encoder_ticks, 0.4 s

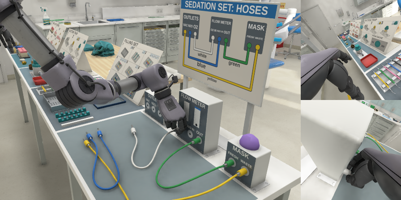R joints 10 30 71 1 -86 122, 426 -602 930, 29 2 -96, -54 -82 -18, 14, tips 14 34 123, 22 65 126, 5 62 125, -12 43 56, -28 40 51. L joints 15 -2 116 -23 -93 43, 516 320 1141, 20 -10 -97, -66 -75 -6, 96, tips 15 12 123, 26 -105 124, 5 -106 125, -16 -106 122, -40 -102 103. Torso joints 627. Base. Camera -437 -866 1430, 84 37 -39, 40 -92 0
2162,2388,2861,2055,1071,3441,14,14,34,123,22,65,126,5,62,125,-12,43,56,-28,40,51,2219,2025,3367,1783,988,2535,96,15,12,123,26,-105,124,5,-106,125,-16,-106,122,-40,-102,103,627,0,0,2048

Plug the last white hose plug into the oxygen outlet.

2070,2417,3025,2067,1037,3395,29,15,25,124,22,69,125,5,69,126,-12,40,64,-27,38,58,2219,2025,3367,1782,988,2535,96,15,12,123,26,-105,124,5,-106,125,-16,-106,122,-40,-102,103,627,0,0,2048
